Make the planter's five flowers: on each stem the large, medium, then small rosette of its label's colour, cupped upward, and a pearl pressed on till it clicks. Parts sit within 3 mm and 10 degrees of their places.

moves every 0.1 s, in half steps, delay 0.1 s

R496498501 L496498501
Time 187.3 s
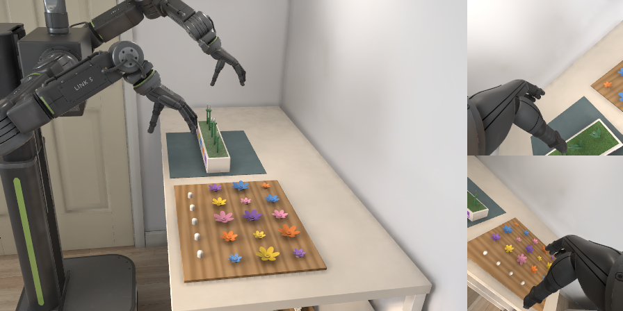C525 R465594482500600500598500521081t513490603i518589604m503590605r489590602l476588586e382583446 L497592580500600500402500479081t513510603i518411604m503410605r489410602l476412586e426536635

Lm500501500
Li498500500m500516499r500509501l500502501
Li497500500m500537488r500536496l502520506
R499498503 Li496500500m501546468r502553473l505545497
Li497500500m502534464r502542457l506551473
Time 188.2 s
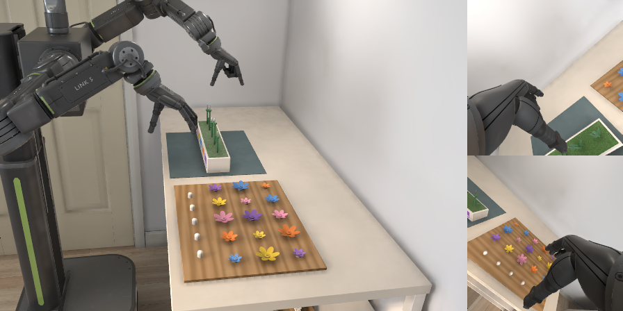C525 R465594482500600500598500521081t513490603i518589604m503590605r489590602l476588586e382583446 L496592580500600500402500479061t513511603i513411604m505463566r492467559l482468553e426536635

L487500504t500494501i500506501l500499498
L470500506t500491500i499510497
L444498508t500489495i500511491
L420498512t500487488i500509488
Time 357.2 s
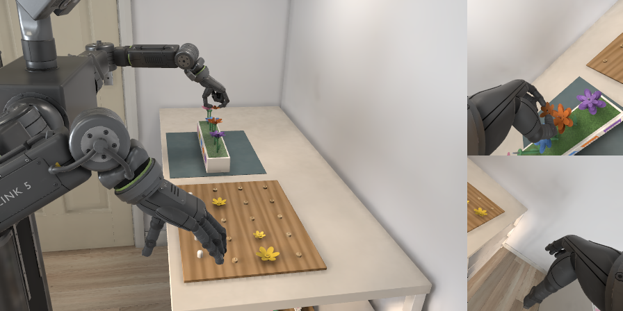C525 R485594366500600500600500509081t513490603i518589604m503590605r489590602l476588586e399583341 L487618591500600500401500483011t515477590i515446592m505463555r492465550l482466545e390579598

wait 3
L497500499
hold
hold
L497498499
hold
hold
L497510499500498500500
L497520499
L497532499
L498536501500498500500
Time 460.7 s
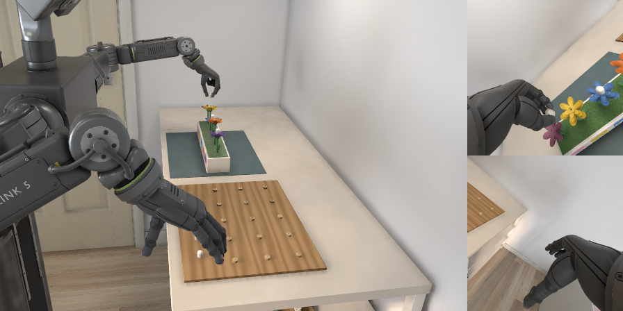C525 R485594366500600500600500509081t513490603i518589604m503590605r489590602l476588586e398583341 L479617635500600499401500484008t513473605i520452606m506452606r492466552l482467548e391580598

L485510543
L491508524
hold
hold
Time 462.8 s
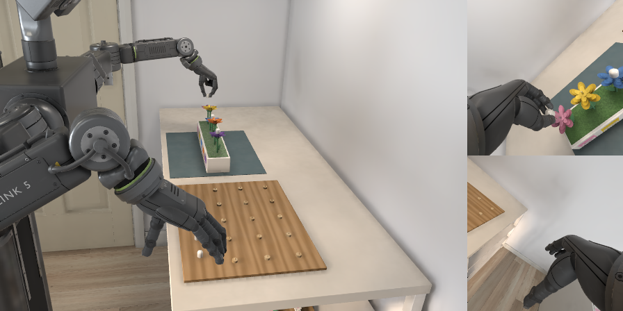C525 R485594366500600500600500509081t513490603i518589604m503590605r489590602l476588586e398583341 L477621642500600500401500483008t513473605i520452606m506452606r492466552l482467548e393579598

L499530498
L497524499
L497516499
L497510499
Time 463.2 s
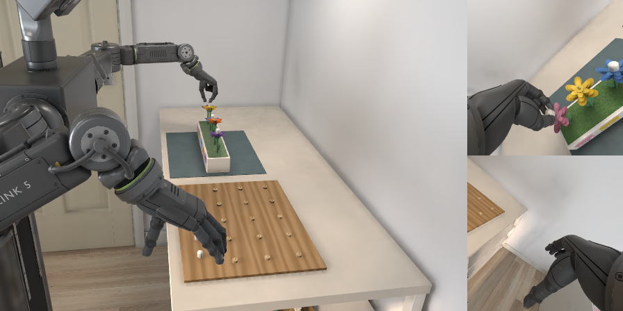C525 R485594366500600500600500509081t513490603i518589604m503590605r489590602l476588586e398583341 L478626642500600500401500483008t513473605i520452606m506452606r492466552l482467548e394579598

L497506499
L499504498
L497504499
L498506501
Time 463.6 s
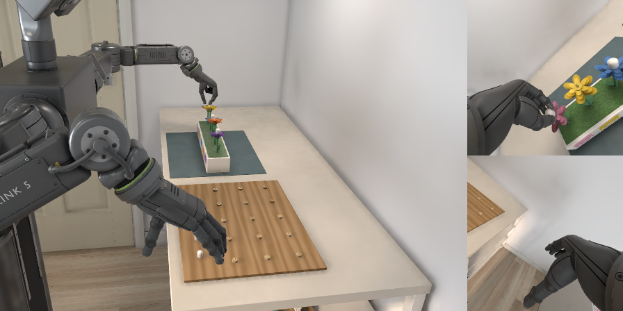C525 R485594366500600500600500509081t513490603i518589604m503590605r489590602l476588586e398583341 L477628642500600500401500483008t513473605i520452606m506452606r492466552l482467548e394579598

hold
hold
hold
L497498499
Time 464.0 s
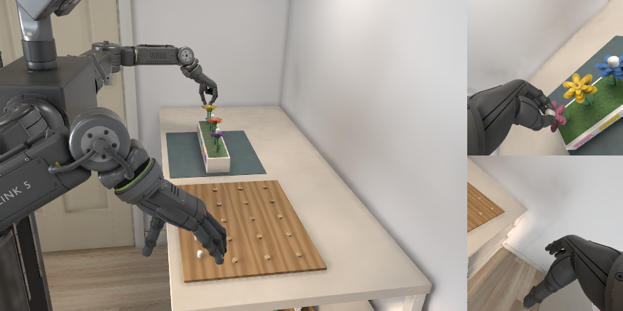C525 R485594366500600500600500509081t513490603i518589604m503590605r489590602l476588586e398583341 L478629642500600500401500483008t513473605i521452606m506452606r492466552l482467548e394579598

hold
hold
Lt501498500i499501500m500501500
Lt500501500i500501500m500501500
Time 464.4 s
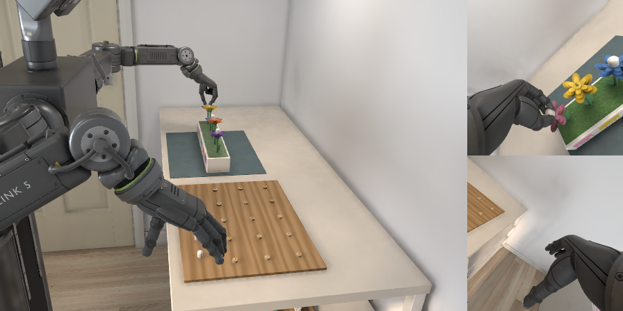C525 R485594366500600500600500509081t513490603i518589604m503590605r489590602l476588586e398583341 L478629642500600500401500483008t513473605i521452606m506452606r492466552l482467548e394579598

Li500499500m500499500
Lt500502500i500498500m500498500
Lt500502500i500497500m500497500
Lt500503500i500497500m500497500
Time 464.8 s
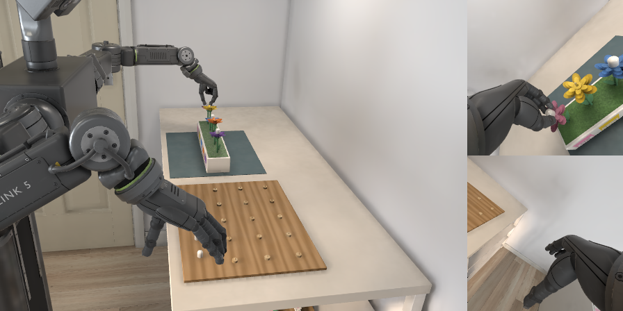C525 R485594366500600500600500509081t513490603i518589604m503590605r489590602l476588586e398583341 L478629642500600500401500483011t513474605i520451606m506450606r492466552l482467548e394579598

Lt500504499i500494499m500494499r500500501l500500501
Lt500502499r500500502
Li500497500l500500501
Lt500499500m500499500r500500502l500500501
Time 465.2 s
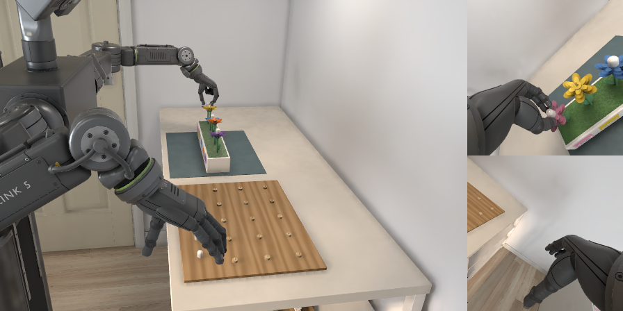C525 R485594366500600500600500509081t513490603i518589604m503590605r489590602l476588586e398583341 L477629642500600500401500483020t513478604i520445605m506445605r492466553l482467548e394579598

hold
L499496498l500500501
L499492498
L497486497
L497484497
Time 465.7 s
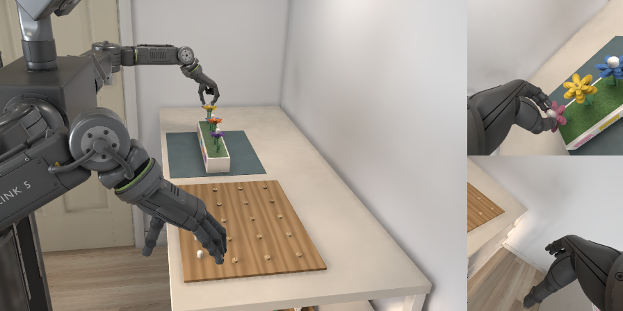C525 R485594366500600500600500509081t513490603i518589604m503590605r489590602l476588586e398583341 L478628642500600500401500483020t513477604i520444606m506444605r492466555l482467550e394579598

L495484497l501500500
L495486497
hold
hold
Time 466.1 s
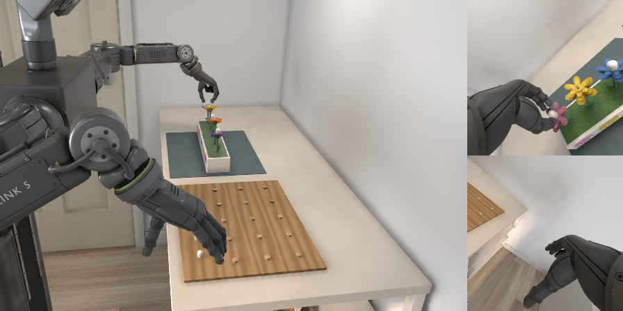C525 R485594366500600500600500509081t513490603i518589604m503590605r489590602l476588586e398583341 L477626642500600500401500483020t513477604i520444606m506444605r492466555l482467550e393579598

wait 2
Lt500495500i499506500m500505500
hold
Lt500495500i500507500m500505500
Lt500496500i500506500m500505500
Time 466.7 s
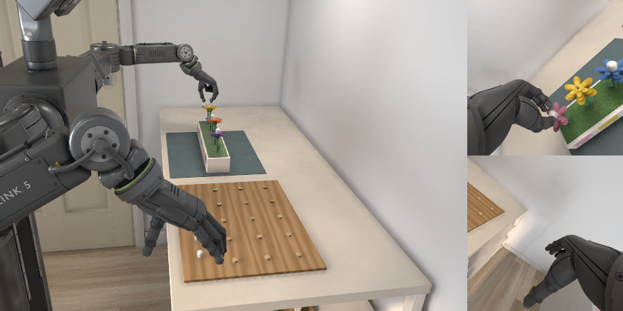C525 R485594366500600500600500509081t513490603i518589604m503590605r489590602l476588586e398583341 L477626642500600500401500483013t513474604i520448606m506447605r492466555l482467550e393579598

Lt500496500i500506500m500505500
Lt500496500i500507499m500506500
Lt500496500i500505499m500506500
Lt500495500m500505500
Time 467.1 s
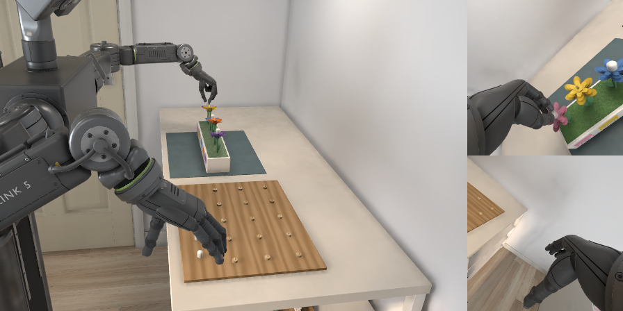C525 R485594366500600500600500509081t513490603i518589604m503590605r489590602l476588586e398583341 L477626642500600500401500483002t513469605i520456606m506453606r492466555l482467550e393579598

Lt500495500
Lt500495498i499503499m499503498
L499500498t501491497i499504499m499505498r500500498l500500498
Lt500496498i499503499m500503498
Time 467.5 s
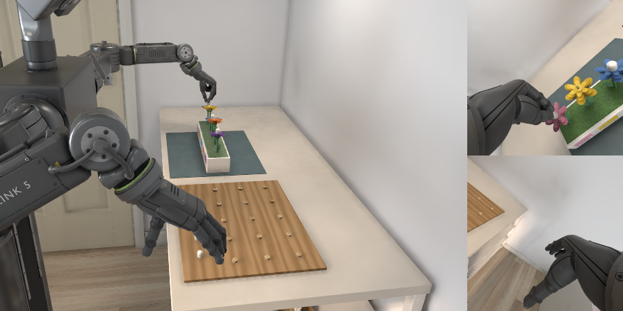C525 R485594366500600500600500509081t513490603i518589604m503590605r489590602l476588586e398583341 L477626642500600500401500483000t513465605i520458605m505458606r492466555l482467550e393579598

Lt500496499m500502499r500500497l500500498
L497500499i499502499
L497502499r500499499
L497504499t501495498
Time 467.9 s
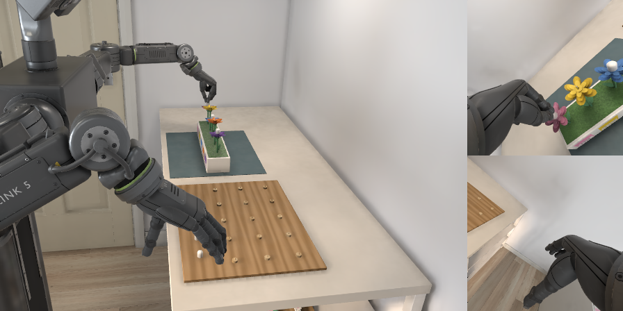C525 R485594366500600500600500509081t513490603i518589604m503590605r489590602l476588586e398583341 L477626642500600500401500483000t512466605i519460605m505459605r492466552l482467547e393579598

L497508499
L497510499
L497514499t501494499
L497520499t501494498r500500499
